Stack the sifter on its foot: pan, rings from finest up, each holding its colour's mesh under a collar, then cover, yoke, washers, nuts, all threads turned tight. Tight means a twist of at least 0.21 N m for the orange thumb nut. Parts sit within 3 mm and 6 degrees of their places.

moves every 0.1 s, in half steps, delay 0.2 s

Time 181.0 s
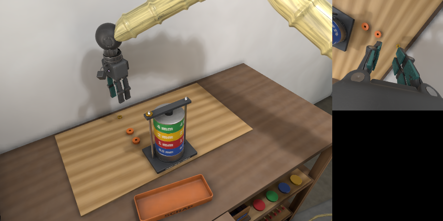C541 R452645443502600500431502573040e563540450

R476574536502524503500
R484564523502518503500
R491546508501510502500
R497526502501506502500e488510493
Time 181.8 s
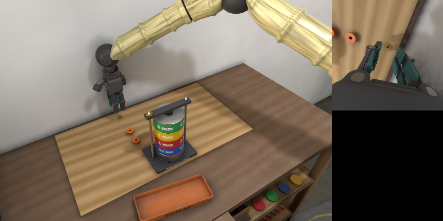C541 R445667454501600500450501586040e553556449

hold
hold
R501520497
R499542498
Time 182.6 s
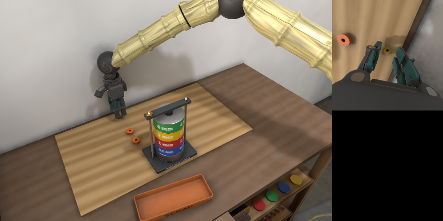C541 R445676454501600500450501586040e551560449

R501512497
R500506500
hold
hold
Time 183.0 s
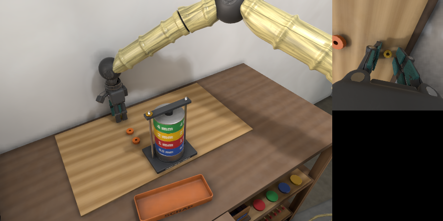C541 R445681453501600500450501586040e550564449

R502498499500500500469
hold
hold
R499500498
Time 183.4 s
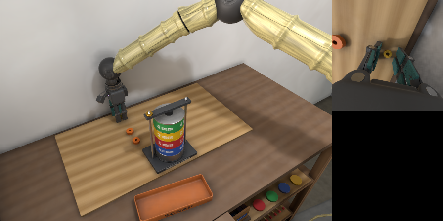C541 R445681454501600500450501586034e550564450

hold
hold
R502494499
R503468498
R507438496e513460498
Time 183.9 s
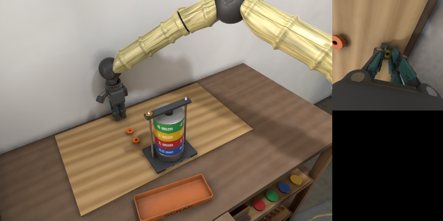C541 R445681454501600500450501586017e550564450

R520416487
R536408475
R551412468
R559418465
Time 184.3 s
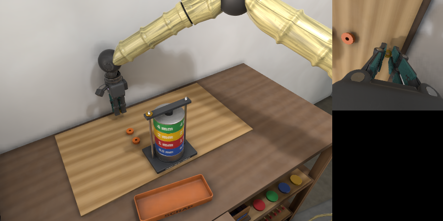C541 R447670452500600500450500586017e554556450

R564424462e557426505
R566426458
R569430456
R572432456
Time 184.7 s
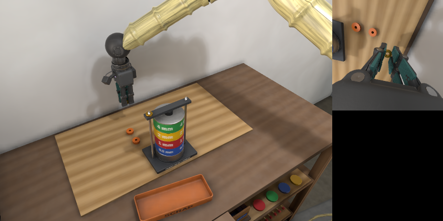C541 R459652445500600500449500586017e566539452

R574436455
R574438453e564444498
R576440451e564446495
R576440451e565452497
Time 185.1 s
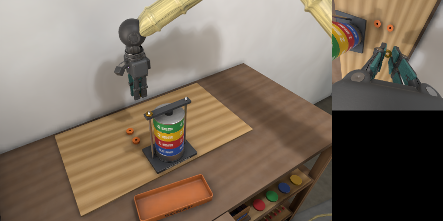C541 R474637436500600500449500586017e581526454

R579444452e567456499
R581448452e567460499
R582452450e565462497
R582458447e564466495
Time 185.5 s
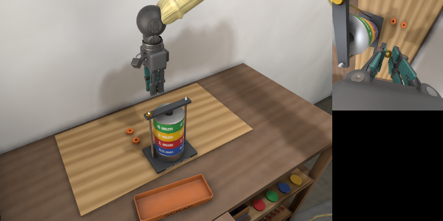C541 R490624426500600500449499586017e596514453

R579472449e557474495
R569488456e547482498
R546508471e522492500
R523522487e501500502
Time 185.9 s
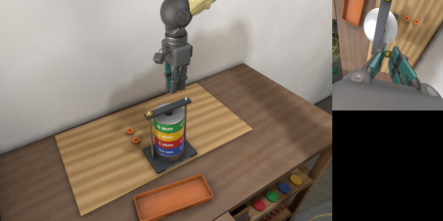C541 R508616415500600501449499586017e610506452

R507522496e492506503
R499512498499500498500e494504502
hold
hold
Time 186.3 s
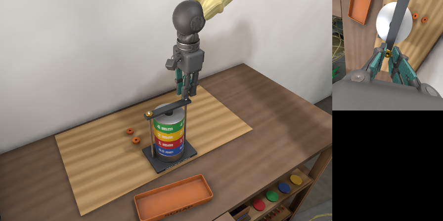C541 R514619411501600500449500586017e613506452

hold
hold
R502504499
R502506499
R500506500
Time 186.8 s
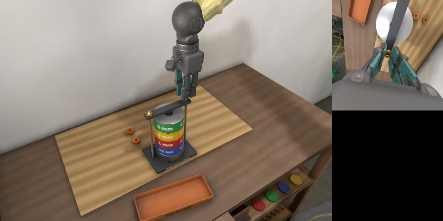C541 R514619411501600500449501586017e612506452

hold
hold
R501500497
R501502497
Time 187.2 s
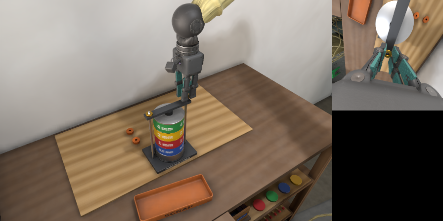C541 R514620411501600500449501586017e612506452

hold
R500504500
hold
R502502499
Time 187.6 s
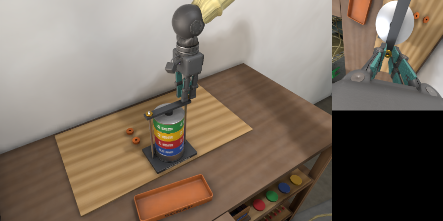C541 R514621411501600500449501586017e612506452

hold
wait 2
R499494498
R499488498
R500486500
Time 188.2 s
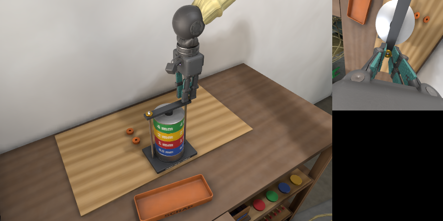C541 R514621411501600500449501586017e612506452

R500488500
R499492498
hold
hold
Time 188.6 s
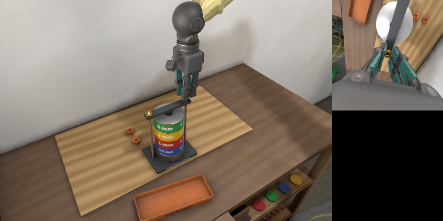C541 R514619411501600500449501586017e613506452

hold
R480490513
R456484527
R435504539
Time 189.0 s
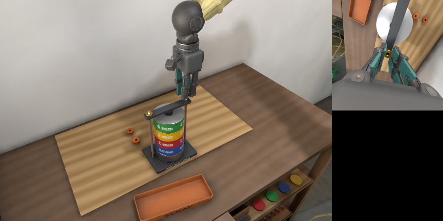C541 R514619411501600500449501586017e613506452

R420530546
R417544549e431532498
R419548548
R422552545
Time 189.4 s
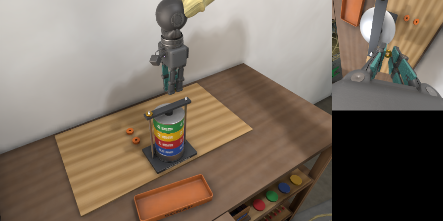C541 R501620419502600500449501586017e604510453

R423554547
R425558546
R424560544
R425560543e432550493
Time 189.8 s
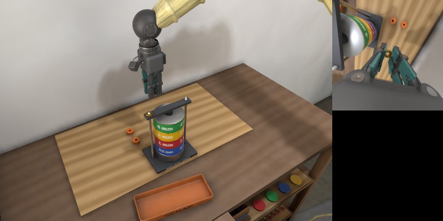C541 R484631429502600499450502586017e588520453

R428562544
R430564542
R429568541
R430570540
